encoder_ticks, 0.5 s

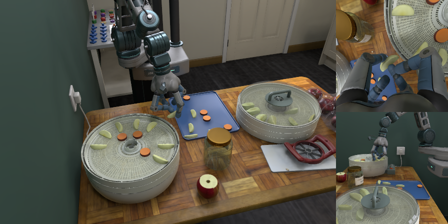R joints 42 -57 15 115 -5 39 165, 559 17 169, 16 12 -98, -81 -55 -20, 12, tips 0 -33 162, 21 0 125, 0 -2 149, -21 0 125. Torso joints 585. Base. Camera 1352 -114 772, -79 12 -60, 18 98 -5
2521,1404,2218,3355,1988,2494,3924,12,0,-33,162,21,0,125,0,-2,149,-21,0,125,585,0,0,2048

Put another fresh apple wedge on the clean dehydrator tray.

2515,1488,2303,3291,2013,2446,4002,0,0,-30,161,20,0,124,0,-6,146,-20,0,124,585,0,0,2048
